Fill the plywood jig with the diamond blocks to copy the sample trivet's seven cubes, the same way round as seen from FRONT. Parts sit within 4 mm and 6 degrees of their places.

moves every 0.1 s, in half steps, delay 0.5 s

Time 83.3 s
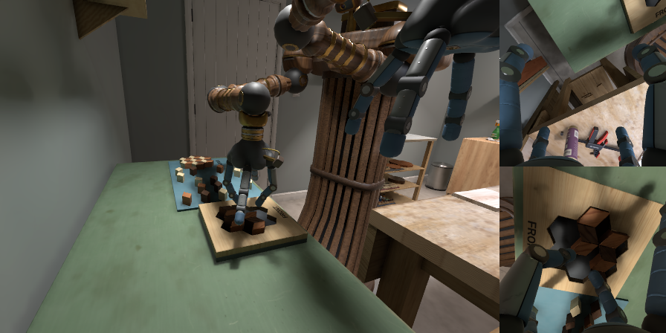C517 R499569406499600499401499514038t500471679i644500659m500529679r354500658e465501505 L560507331500600500440500580195t500610679i610500679m500390679r390500679e527451429

R458498586e475506581
R458500586e478506583
R458500586e481506586
R459500584e485504584
R459500584e489502582
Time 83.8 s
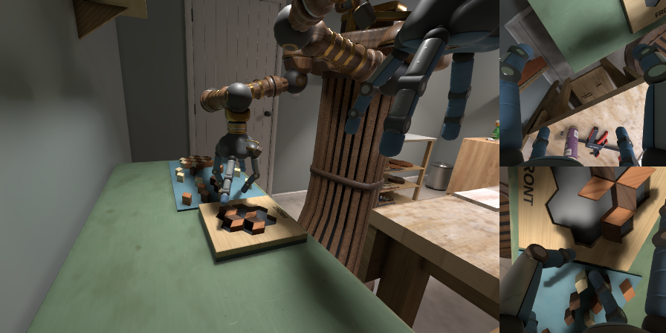C517 R487569429499600499401499514038t500471679i644500659m500529679r354500658e454503528 L560507332500600500440500580195t500610679i610500679m500390679r390500679e527451429

R459500584e493502582
R459504582e498504583
R463508577e501502576
R468512566e504504565
R478514546
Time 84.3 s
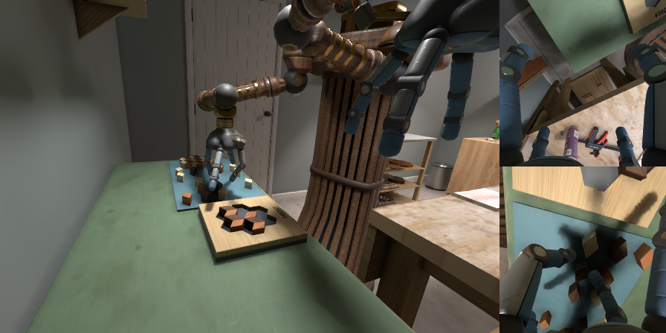C517 R475569453499600499401500514038t500471679i644500659m500529679r354500658e447505553 L560507332500600500440500580195t500610679i610500679m500390679r390500679e527452429

R488514529
R496508512
hold
hold
hold
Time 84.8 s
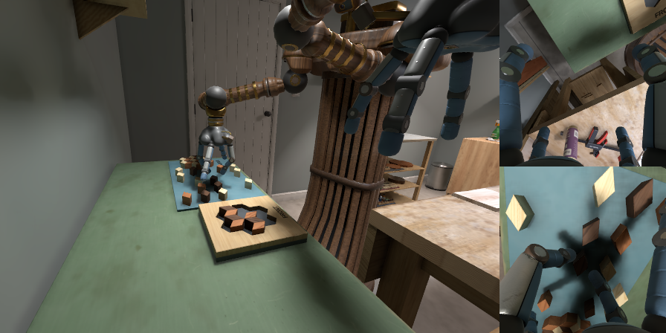C517 R464571474500600499401500514038t500471679i644500659m500529679r354500658e447505577 L560507332500600500440500580195t500610679i610500679m500390679r390500679e527452429

R502498501
hold
hold
R503498500
hold
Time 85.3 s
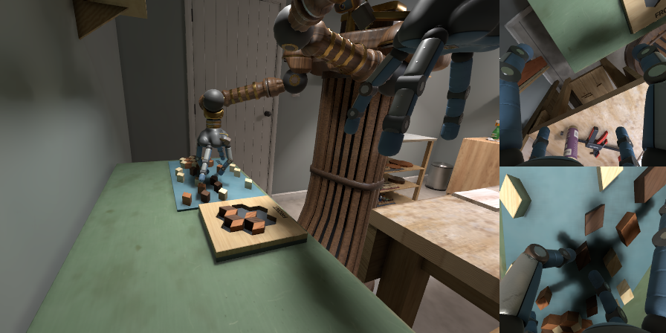C517 R462573478500600500401500514038t500471679i644500659m500529679r354500658e448507581 L560507332500600500440500580195t500610679i610500679m500390679r390500679e527452429

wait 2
R503506500501500498500
R502516497
R501522498
R503522500
R504516501
R502508501
R502502501
hold
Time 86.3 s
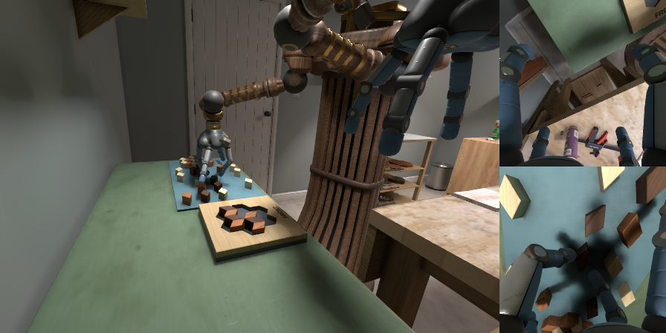C517 R463575477500600500401500514038t500471679i644500659m500529679r354500658e448508580 L560507332500600500440500580195t500610679i610500679m500390679r390500679e527452429

hold
hold
Rt500506499i502500498m500494499
hold
Rt500506500m500494500
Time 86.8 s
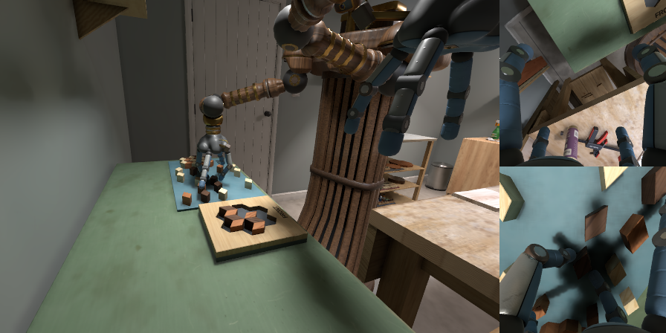C517 R463579477500600500401500514038t500471679i644500659m500529679r354500658e449510580 L560507332500600500440500580195t500610679i610500679m500390679r390500679e527452429

Rt500505500m500495500
Rt500501499i502500498m500497499r501500501
Ri500500499r504500504
R502492501i499500500m500498498r506500505
R502480501t500503499m500497498e495486496
R502466501i502500498m500497499r502500502e494480495
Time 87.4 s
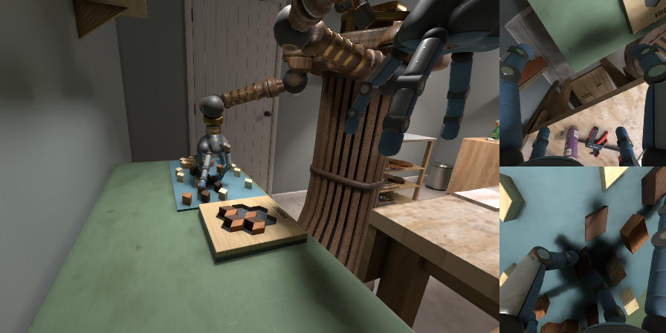C517 R463579477500600500401500514027t500477679i643500660m500523679r354500658e449510580 L560507332500600500440500580195t500610679i610500679m500390679r390500679e527452429

R503456500i503500497r503500502e492478497
R505454494500498500500
R510460483500494500500r502500501
R523470462500484500500m500496498r501500501
R534478438500474500500
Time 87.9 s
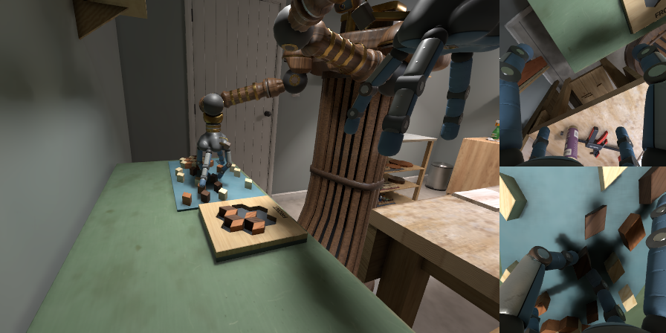C517 R462576477500600500401500514026t500477679i637500665m500522678r360500663e448508580 L560507332500600500440500580195t500610679i610500679m500390679r390500679e527452429

R543486422500468500500e495484409
R546490415500464500500e499482404
R546494415500464500500e506488402
R548496416499464502500e511492406
R548498416497464500500e516492405
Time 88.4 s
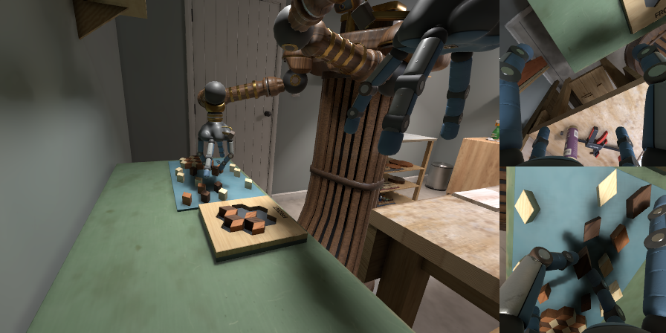C517 R466566471500600500400500505026t500477679i635500667m500523679r362500664e446503575 L560507332500600500440500580195t500610679i610500679m500390679r390500679e527452429

R545498416497464500500e521490406
R545498416497462500500
R546498415497462500500
R547498417499464502500e534494411
R547498417499464502500e537488413
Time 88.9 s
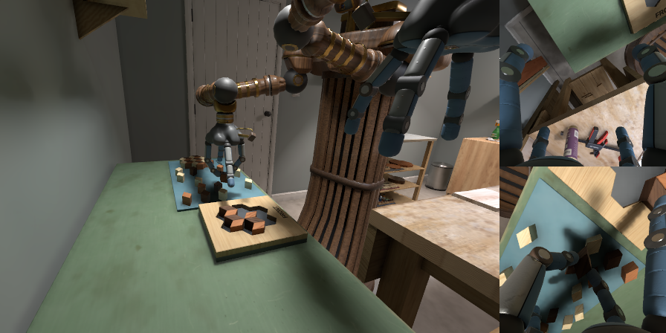C517 R478564447500600501404500471026t500477679i635500667m500523679r363500665e447499549 L560507332500600500440500580195t500610679i610500679m500390679r390500679e527452429

R544502421497466500500e539492422
R538508429497470500500e540500430
R531514446497476500500e535502444
R521514466497484500500
R509510484497492500500
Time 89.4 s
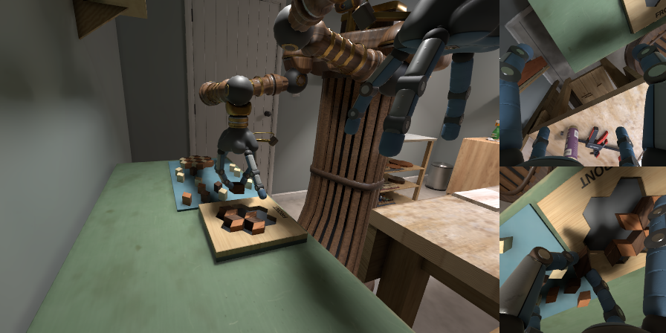C517 R491564423500600501421501439026t500477679i635500667m500523679r363500665e454496523 L560507331500600500440500580195t500610679i610500679m500390679r390500679e527452429

hold
hold
hold
hold
R499504504498498499500
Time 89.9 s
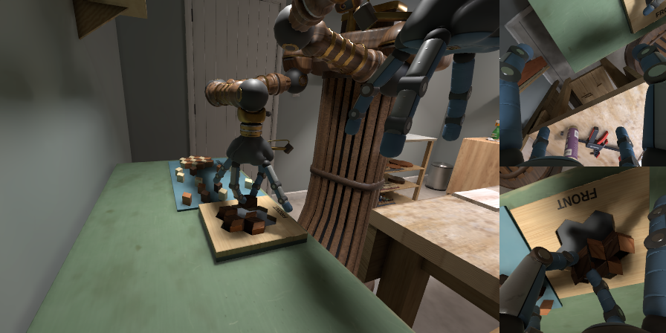C517 R499567407500600501437501422026t500477679i635500667m500523679r363500665e464495505 L560507331500600500440500580195t500610679i610500679m500390679r390500679e527452429

R498510506498496499500
R500516507498498499500
R501520506
R500524503
R500524503
